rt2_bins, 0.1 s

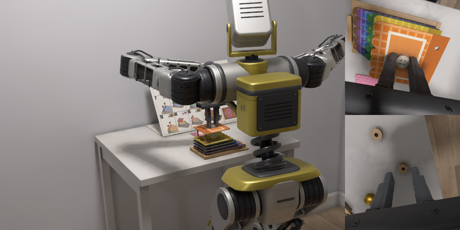R 358 -238 45, 0 0 -100, 1 -100 0, 29. L 285 41 109, 0 0 -100, -14 99 0, 20. Base. Camera -1269 672 653, 92 -28 -29, -31 -95 -5

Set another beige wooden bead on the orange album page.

0 128 128 128 128 128 128 188 128 128 126 128 128 128 254 128 128 128
